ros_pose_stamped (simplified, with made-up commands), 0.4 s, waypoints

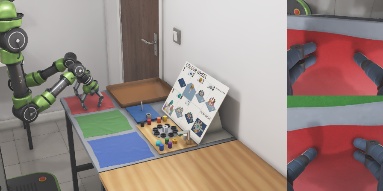R 462 -95 19, 0 0 -100, -100 1 0, 60, tips 0 -39 146, 12 38 146, -12 38 146. L 465 84 18, -1 0 -100, 100 -1 -1, 60, tips 0 39 145, 12 -38 147, -12 -38 147. Base. Camera 9 -2105 972, 33 86 -40, 93 -36 -2
right_pose: {position: {x: 0.4618, y: -0.0950, z: 0.0188}, orientation: {x: 0.703, y: -0.711, z: -0.003, w: 0.000}}
right_gripper: {position: 0.0596}
right_thumb: {thumb_x: 0.0000, thumb_y: -0.0390, thumb_z: 0.1455}
right_index: {index_x: 0.0115, index_y: 0.0378, index_z: 0.1465}
right_middle: {middle_x: -0.0115, middle_y: 0.0378, middle_z: 0.1465}
left_pose: {position: {x: 0.4647, y: 0.0843, z: 0.0185}, orientation: {x: -0.711, y: -0.703, z: 0.003, w: 0.004}}
left_gripper: {position: 0.0605}
left_thumb: {thumb_x: 0.0000, thumb_y: 0.0391, thumb_z: 0.1453}
left_index: {index_x: 0.0115, index_y: -0.0385, index_z: 0.1465}
left_middle: {middle_x: -0.0115, middle_y: -0.0385, middle_z: 0.1465}
base: {forward: 0.0000, left: 0.0000, turn_left: 0.000}

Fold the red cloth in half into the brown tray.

right_pose: {position: {x: 0.4619, y: -0.0952, z: 0.0134}, orientation: {x: 0.703, y: -0.711, z: -0.003, w: 0.000}}
right_gripper: {position: 0.0603}
right_thumb: {thumb_x: 0.0000, thumb_y: -0.0392, thumb_z: 0.1455}
left_pose: {position: {x: 0.4644, y: 0.0851, z: 0.0122}, orientation: {x: -0.711, y: -0.703, z: 0.003, w: 0.004}}
left_index: {index_x: 0.0115, index_y: -0.0387, index_z: 0.1462}
left_middle: {middle_x: -0.0115, middle_y: -0.0387, middle_z: 0.1462}
